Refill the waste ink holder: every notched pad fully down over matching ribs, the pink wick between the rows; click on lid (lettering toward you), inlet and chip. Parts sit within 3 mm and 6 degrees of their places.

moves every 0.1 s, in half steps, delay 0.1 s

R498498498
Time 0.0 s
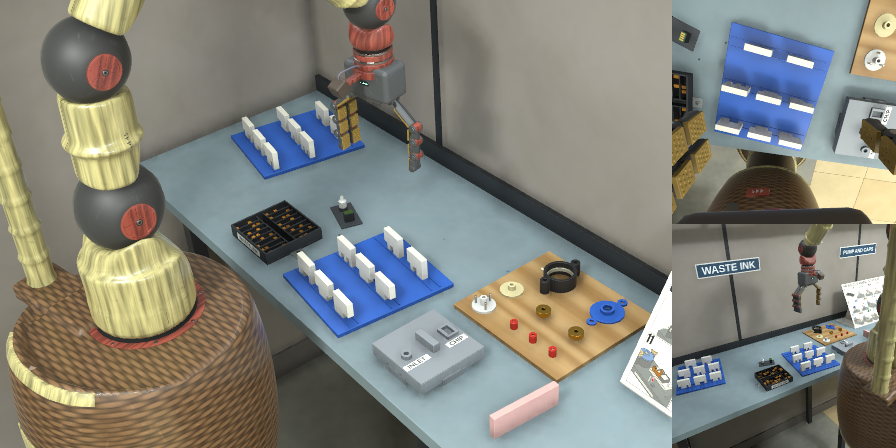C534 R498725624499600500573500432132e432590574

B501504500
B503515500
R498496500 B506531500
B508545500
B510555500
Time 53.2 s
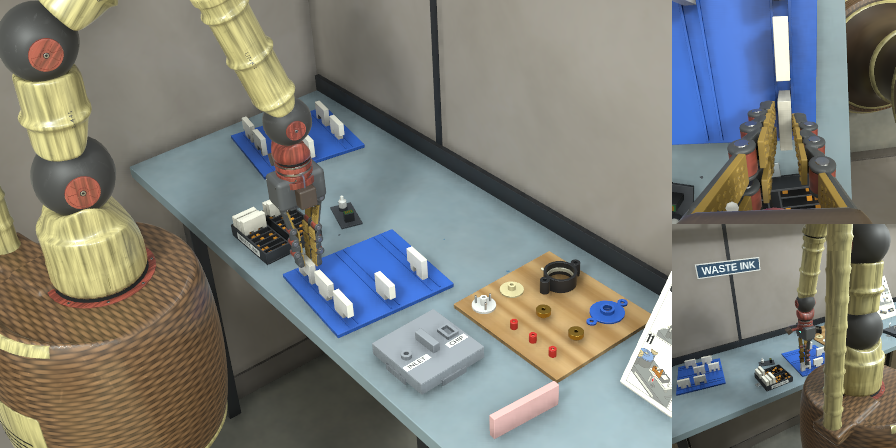C534 R460775627500600500413500451015e421610608

hold
hold
R498486498500500500504
R498470500500498500500
R498448500500488500500
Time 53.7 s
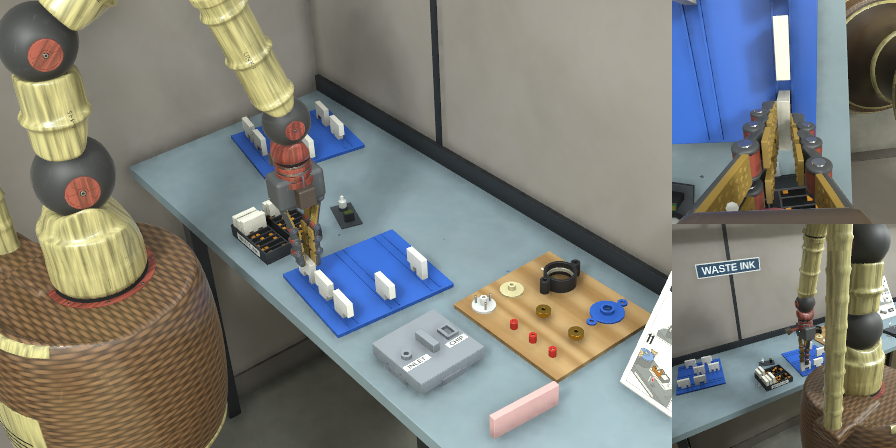C534 R459774627500600500413500451011e420610608

R495438503500476500500
R493436515498456500500
R491442533498438500500
R486454558500428502500
R479468575500426502500
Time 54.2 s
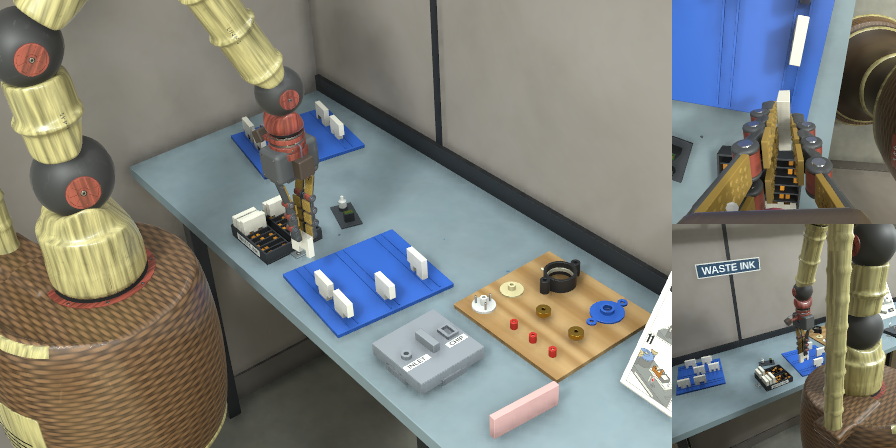C534 R459761631501600500430501429011e409603604

R476482587500426502500
R473492591502426500500
R473498591502428500500
R475498591502428500500
R476500589502426502500
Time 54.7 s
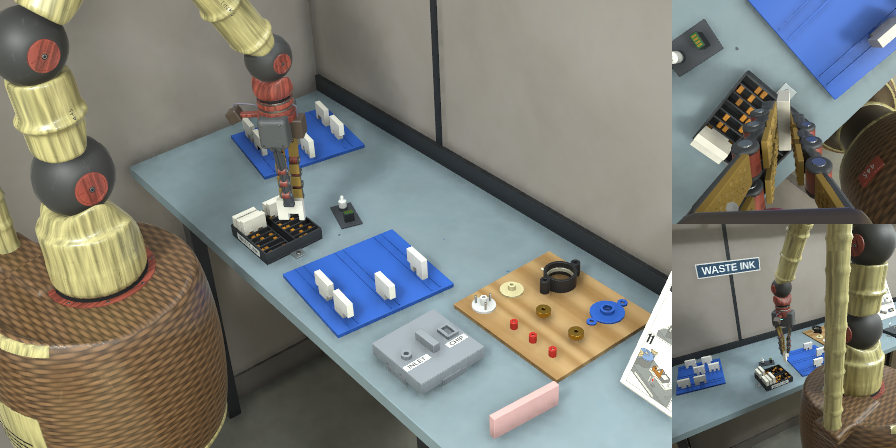C534 R453757652501600499487499401011e406602612

R476504587502426502500
R479512575502430500500
R484516558502436500500
R489522533502454502500
R497520516504474501500
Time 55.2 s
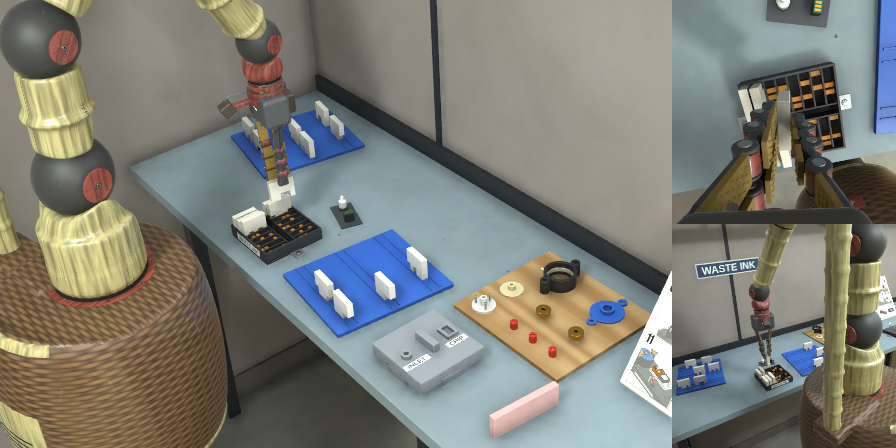C534 R448759672501600499547499412011e407606623

R498514502502490500500
hold
hold
hold
hold
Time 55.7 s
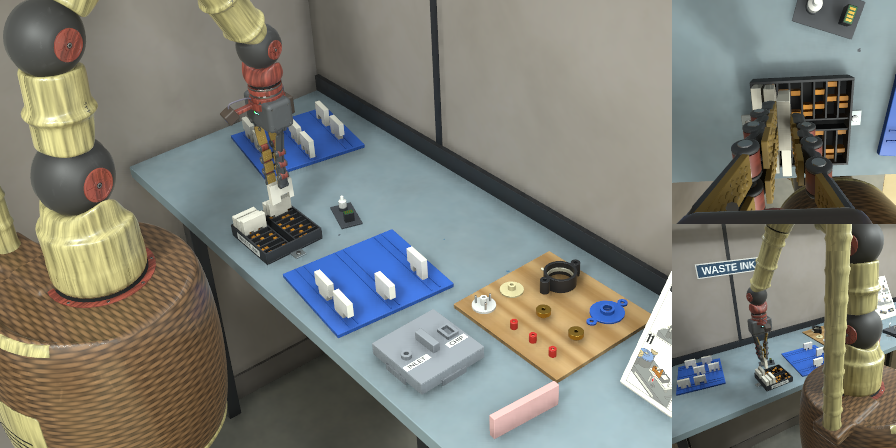C534 R447762674500600500557500418011e409608626

R500512498504500501500
R501524496506498501500
R501530496
R501528496502500500500
R500524498
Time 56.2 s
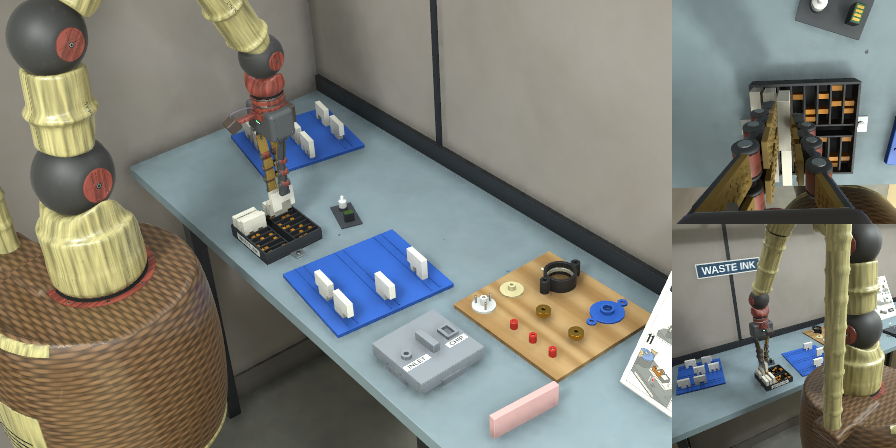C534 R447767674499600502558502418011e411610627

R500520498
R500516498
R499514496
R500512498
R500512498
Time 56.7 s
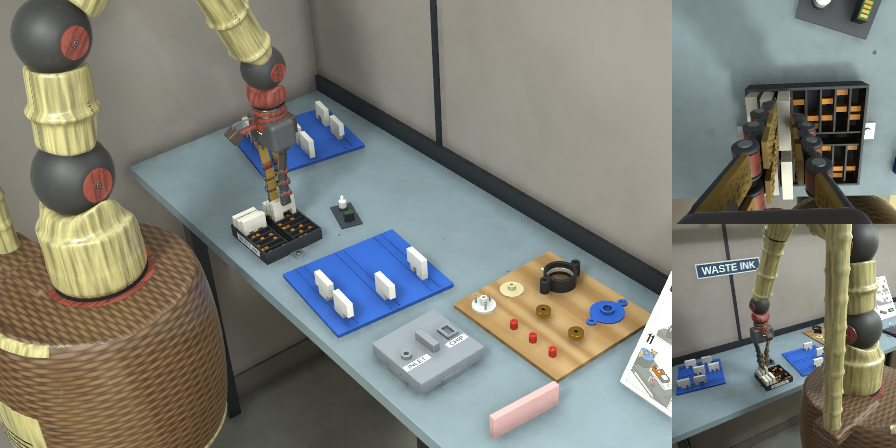C534 R447772674499600502557502418011e413613630

R500514498
R498516498
R498514498
hold
hold
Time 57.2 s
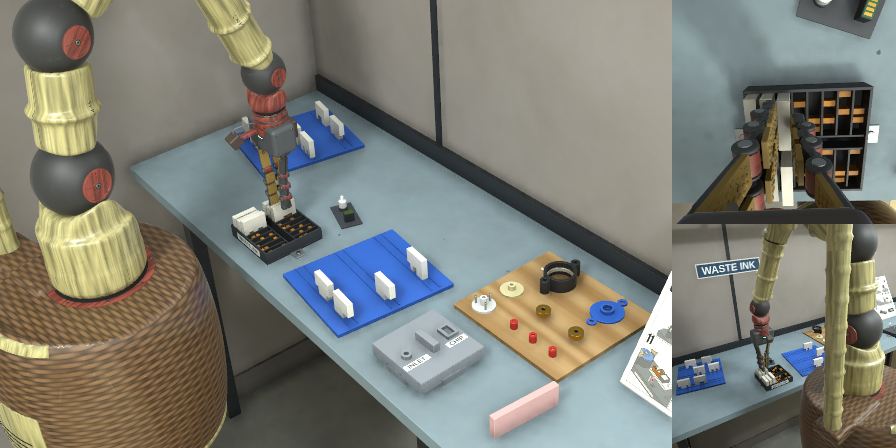C534 R447774674499600502558502418011e414614632

R498500498500500500533
R498496498
R499494496
R499492496
R499492496
R498492498
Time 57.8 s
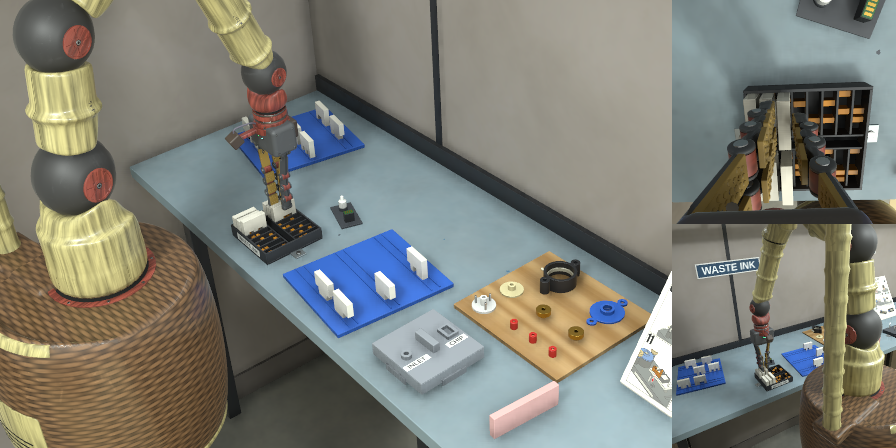C534 R447774674499600502558502418019e414614631

R500492498
R500492498
R501490496
R501486496500502500500
R502476490500508500500
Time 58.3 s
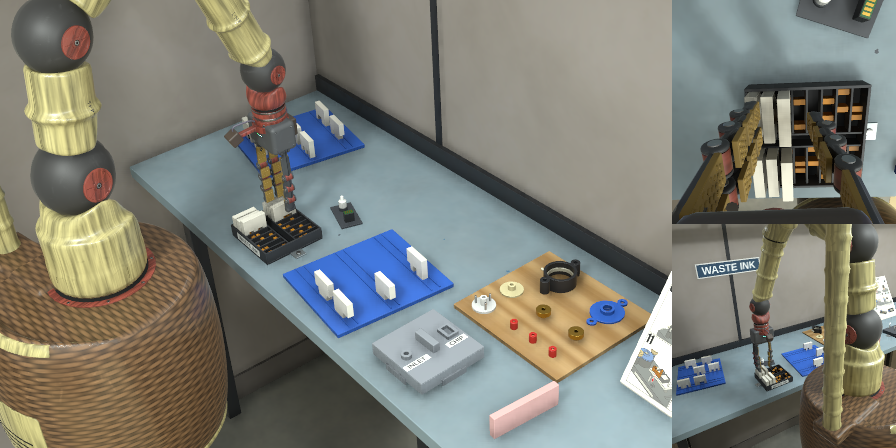C534 R447773674499600502558502418044e413613631

R506468481500520500500
R515466456500542500500
R523472429500560500500
R531482406500570500500
R536490395498574500500
